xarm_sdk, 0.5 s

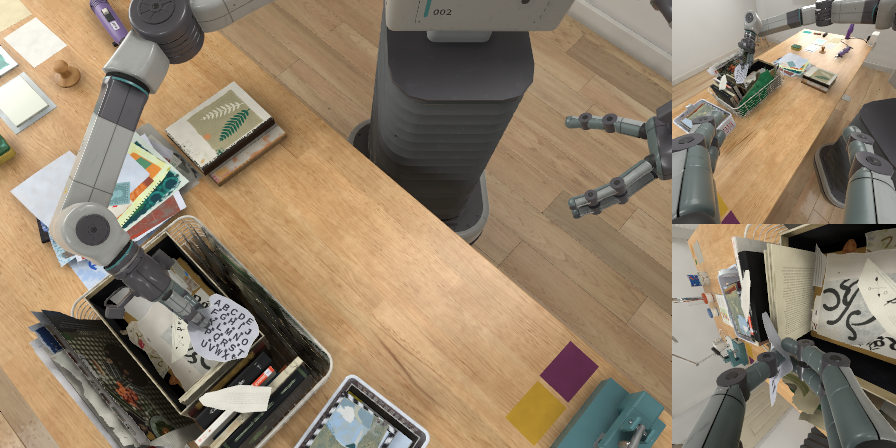R 669 -503 957, 40 59 -70, -49 -51 -71, 0, tips 0 -5 147, 12 5 147, -12 6 148. L 501 67 1191, -8 -84 -54, -98 16 -10, 126, tips 0 75 145, 12 -74 147, -12 -74 147. Camera 885 -278 1847, -40 0 -92, 0 100 0
right.set_servo_cartesian([669.1, -503.4, 956.8, -134.9, 5.1, -39.1])
right.set_gripper_position(0)
right.move_thumb(0.0, -5.5, 146.7)
right.move_index(11.5, 5.0, 147.5)
right.move_middle(-11.5, 6.2, 147.9)
left.set_servo_cartesian([501.1, 66.8, 1190.6, -169.4, -56.5, -108.3])
left.set_gripper_position(850)
left.move_thumb(0.0, 75.2, 145.4)
left.move_index(11.5, -74.1, 146.5)
left.move_middle(-11.5, -74.1, 146.5)

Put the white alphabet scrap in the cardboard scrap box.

right.set_servo_cartesian([652.5, -555.1, 943.9, -140.0, 3.9, -47.3])
right.move_thumb(0.0, 0.0, 144.5)
right.move_index(11.5, 1.3, 145.7)
right.move_middle(-11.5, 1.0, 145.9)
left.set_servo_cartesian([500.0, 66.6, 1191.2, -169.1, -56.5, -108.5])
